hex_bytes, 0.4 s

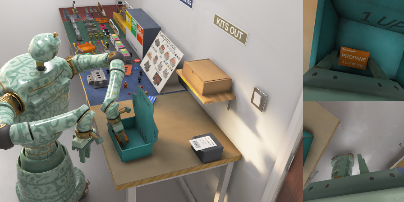R -242 915 921, -4 100 -6, -37 -7 -93, 26. L -115 1038 1205, 24 97 10, 39 0 -92, 94. Base. Camera 1907, 2 56 83, 100 -4 0

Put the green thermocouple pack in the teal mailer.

800800800800800800C4690A7CA4717FE7EA820251800800800
